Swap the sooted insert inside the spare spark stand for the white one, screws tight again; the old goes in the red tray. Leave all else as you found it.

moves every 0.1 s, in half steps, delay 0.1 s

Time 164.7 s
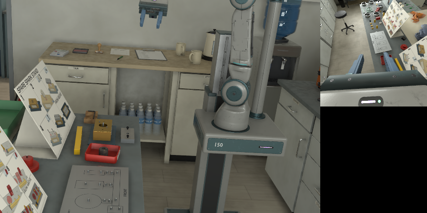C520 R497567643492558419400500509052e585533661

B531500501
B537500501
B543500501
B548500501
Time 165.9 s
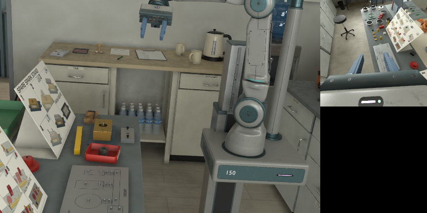C520 R500567579492558419400500510052e588533595

B578500499
B579500499
B579500499
B579500499
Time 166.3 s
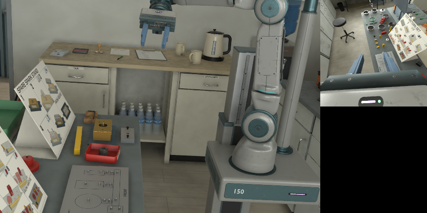C520 R501567551492559419400500510052e590533571

B578500499
B576500499
B574500499
R500500502 B571500499
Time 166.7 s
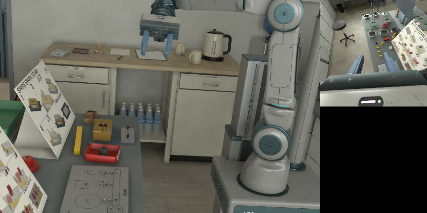C520 R503567516492559419401500510052e591533532

B567500499
B563500499
B559500500
B555500500
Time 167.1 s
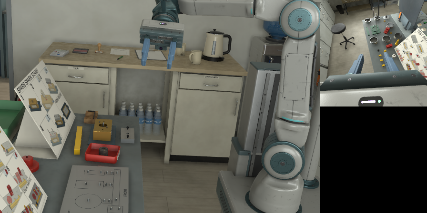C520 R504567493491559419401499510052e592533512

B550500500
B545500499
B539500499
B532500500
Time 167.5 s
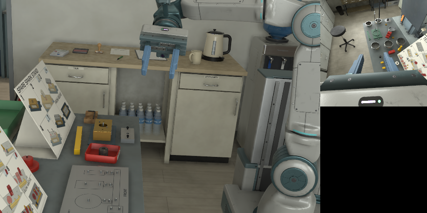C520 R505567472491559419401499510052e593533491

B525500500
B519500500
B513500500
hold
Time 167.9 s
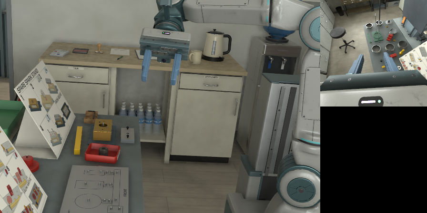C520 R506567460491559419401500510052e594533479

hold
hold
R485512502514498501500 B500500500
R467524502531496502500
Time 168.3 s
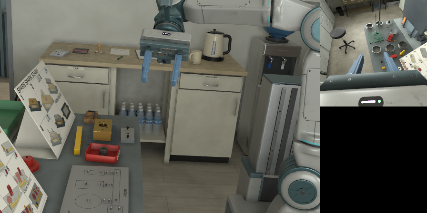C520 R506568460491559420401499510052e593533479

R442538502539496502500
R425548504539496502500
R413558503539494500500
R402562502539494500500
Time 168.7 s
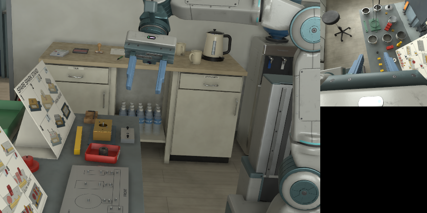C520 R494576460494578437400496506052e581535480

R398562503539494502500
R400562504539494502500
R400562504539494500500
R398562503539494500500
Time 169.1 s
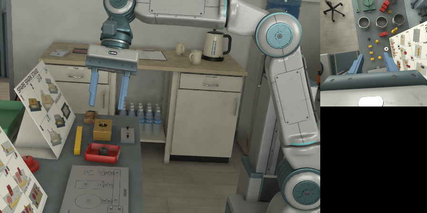C520 R474588461497592461400496500052e560542479

R402560504537494499500
R410554504537494499500
R426544506540494498500
R445534507537494499500
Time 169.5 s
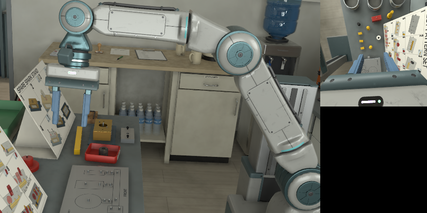C520 R454600462499599486400498494052e540555473

R470520505525496500500
hold
hold
hold
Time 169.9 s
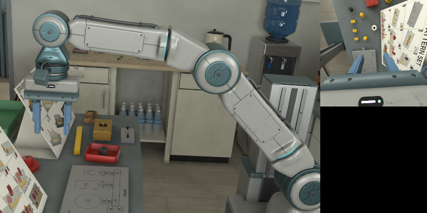C520 R449603463500600501400500492052e535559470

hold
R498502477
R495508453
R492530432
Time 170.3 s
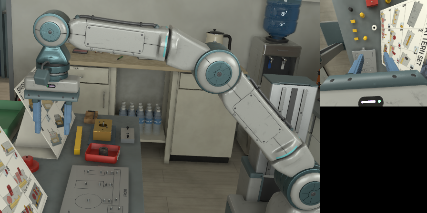C520 R449603462500600500400500492052e535560469

R492556432
R495586453
R497604479
R499612498
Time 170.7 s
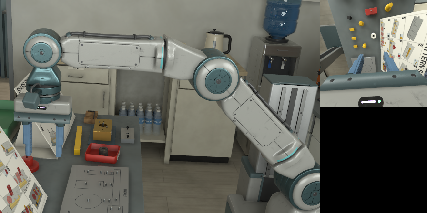C520 R447616449500600501400500492052e534562464

R500614500
R500614500e486512507
R500614500
R500614502
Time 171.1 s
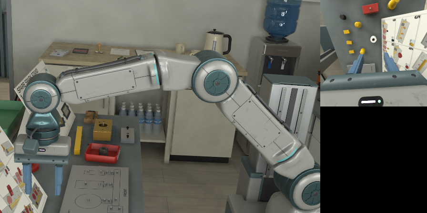C520 R447640449500600501400500492052e531564464

R500614498
R500614498
R500610500
R500594500
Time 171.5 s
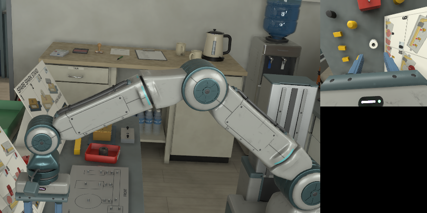C520 R447660449500600501400500492052e527569464

R500572500
R502540500
hold
R500500500
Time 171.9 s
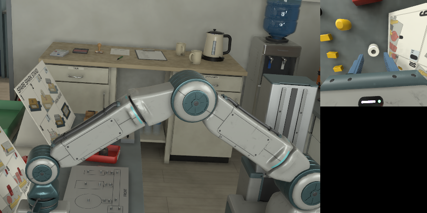C520 R447676449500600501400500492052e523575463

hold
hold
R499518498498500500504
R499534496
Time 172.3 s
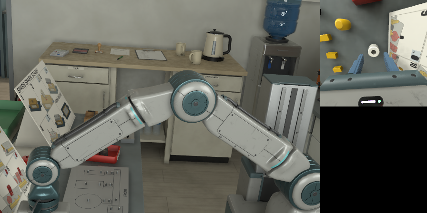C520 R447677449500600500400500492056e523575463

R499542496
R500532498
R502518500
hold
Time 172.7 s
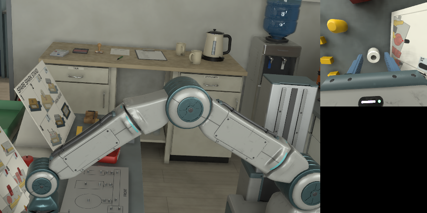C520 R447683448500600500400500492056e521578463

R500500500
hold
hold
R500500500500500500460
R500500498500500500460
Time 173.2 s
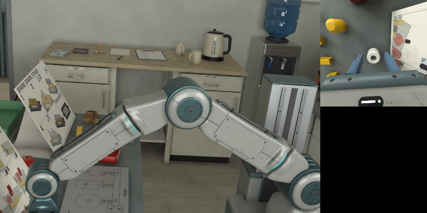C520 R447683448500600500400500492051e520579463

R500502498500500500464
hold
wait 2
R500494500
R500484500
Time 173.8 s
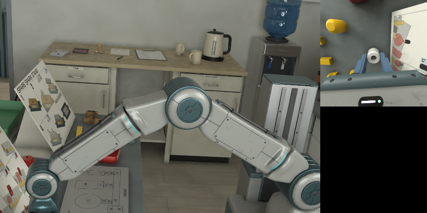C520 R447683448500600500400500492034e520579462

R500464500
R500442500
R500414500
R500390500
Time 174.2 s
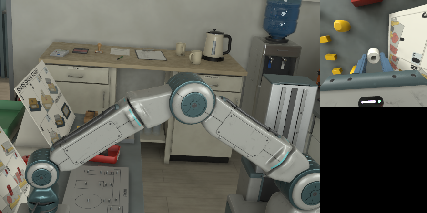C520 R447675448500600500400500492034e522575463

R502372500
R501364502
R501362502
R500362500
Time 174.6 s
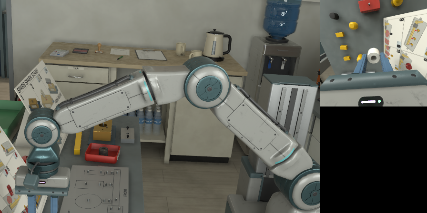C520 R447646448500600500400500492034e531565464

R500362500
R500362500
R506368510
R513374524
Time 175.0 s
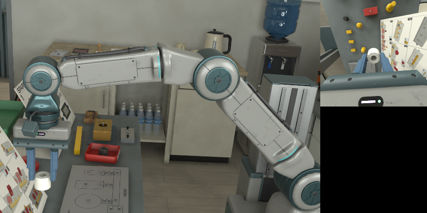C520 R447618449500600500400500492034e534561465

R528398554
R543434589
R556470613
R561488619
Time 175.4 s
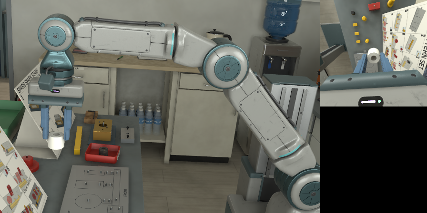C520 R453604461500600500400500492034e539556469

R554498606502500499500
R544500587
R528500559
R514498526
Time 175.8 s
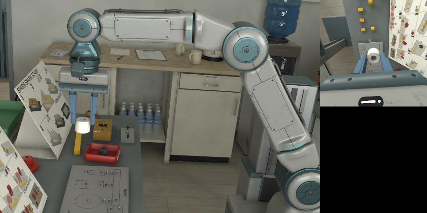C520 R464603482500600500400500492034e552547478

hold
hold
R500500500
hold
B497500500
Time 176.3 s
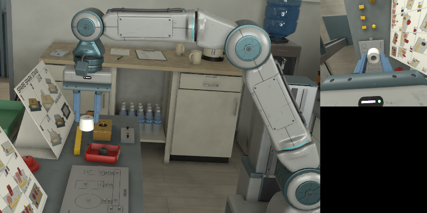C520 R465603483501600500400501492034e552546478

B492500500
B484500500
B477500500
B471500500
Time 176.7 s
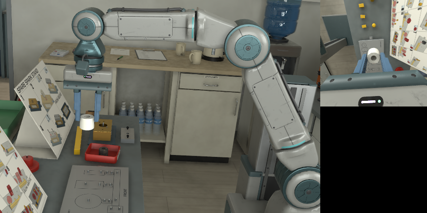C520 R465603486501600500400501492034e552546481

B465500500
B459500500
B453500501
B447500501
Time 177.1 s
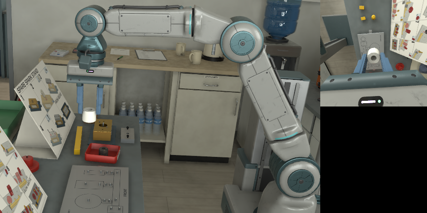C520 R464603502501600500400501492034e551546499

B442500501
B438500501
B434500501
B431500501
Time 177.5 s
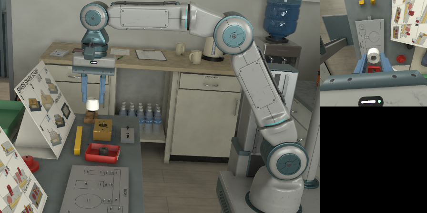C520 R463603522501600500400501492034e550546517

B428500501
B425500501
B423500501
B421500501
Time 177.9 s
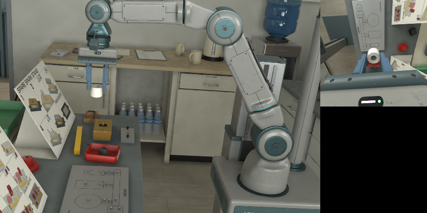C520 R461603554501600500400501491034e548546554

B421500501
B421500501
B422500501
B422500501
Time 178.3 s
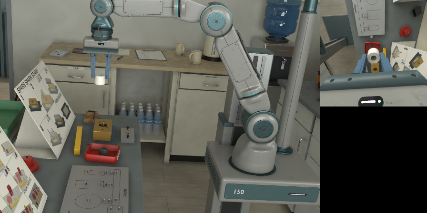C520 R460603582501600500400501491034e547546578

B424500501
B426500501
B429500501
B432500501
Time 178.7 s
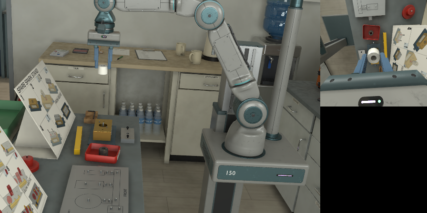C520 R458603616501600500400501491034e545546616

B436500501
B441500501
B446500501
B451500501
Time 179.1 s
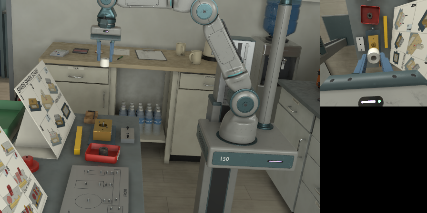C520 R456603639501600500400501491034e544546635

B456500501
B461500501
B468500501
B474500500
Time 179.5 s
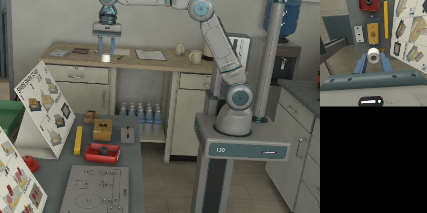C520 R455603657501600500400501490034e543546653

B481500500
B488500500
B495500500
hold
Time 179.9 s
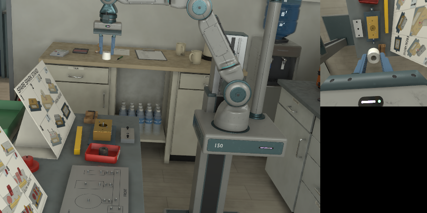C520 R455603665501600500400501490034e542546661

hold
hold
R503502478
R507510454
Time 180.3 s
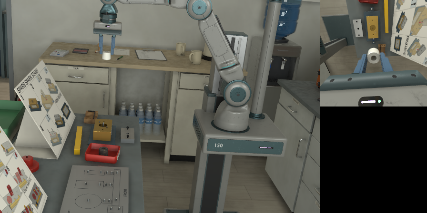C520 R455603665501600500400501490034e542546661

R508532434
R509560432
R506588450500502500500
R504604474
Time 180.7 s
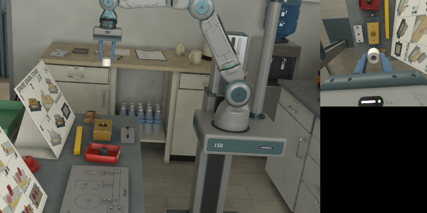C520 R456612653501600501400501490034e543546657

R501612494
R500614500
R500614498500502500500
R500614498
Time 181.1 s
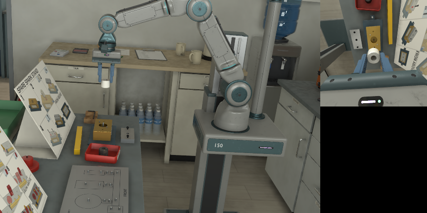C520 R457632651501600500400501491034e540548656

R500612500
R500608500
R500590500
R500568500
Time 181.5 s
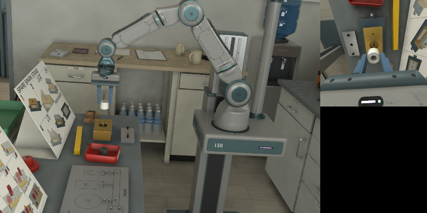C520 R457655651501600501400501492034e533553655

R500536500
R500512500
hold
hold
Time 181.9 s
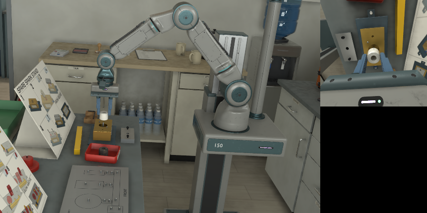C520 R457664651501600501400501492034e529556655

hold
R500512502498502500500
R500524502
R500532502
R500528500
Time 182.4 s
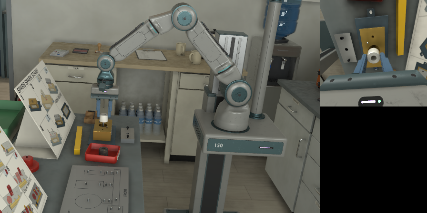C520 R456668651501600500400501493034e527558655

R500524500
R500520500
R500518500
R502516500
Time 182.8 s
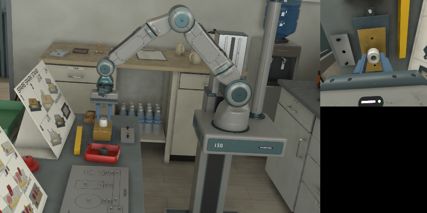C520 R456672651501600500400501493034e525559655

R502516500
R502516500
hold
R502504500500500500500
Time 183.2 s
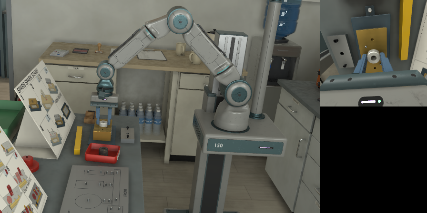C520 R456675651500600500400500493034e524561655

hold
hold
R502500500500500500535
hold
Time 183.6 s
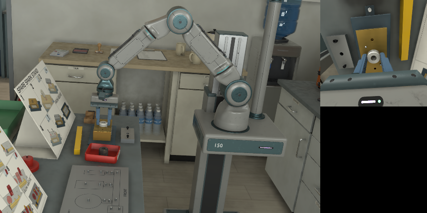C520 R456675651500600500400500493034e524560655

hold
hold
R500496500
R506476501
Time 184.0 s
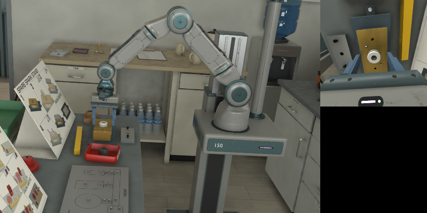C520 R457675651500600500400500493069e524560655

R518458502
R555460504
R591478507500498498500
R612500508
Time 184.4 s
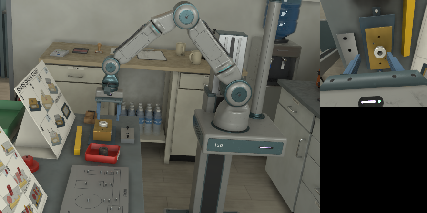C520 R464669651500600500400500493069e529555656

R605518508
R573540504
R537552501
R512540501
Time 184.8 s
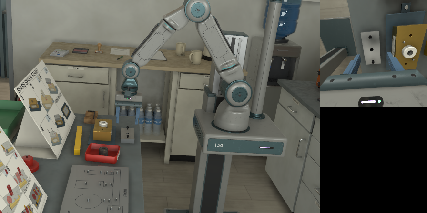C520 R482675653500600500400500492069e538549656

hold
hold
hold
hold
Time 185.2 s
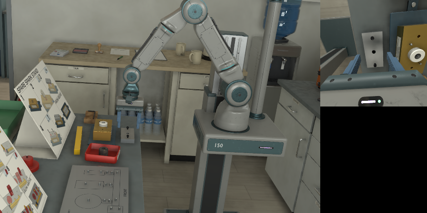C520 R483677653501600500400501492069e537550656

R500512498
R500526498
R500540498
R500542498
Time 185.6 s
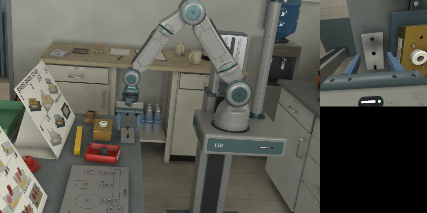C520 R482682653501600500400501492069e534552656

R502534500
R500524500
R500512500
hold
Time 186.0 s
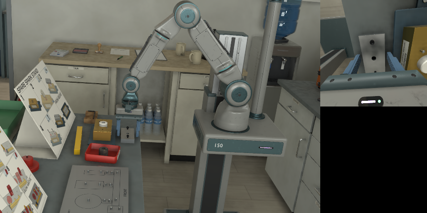C520 R483687653501600500400501492069e530555655

R500500500
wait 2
R500500500500500500460
R500500500500500500460
R500500500500500500460
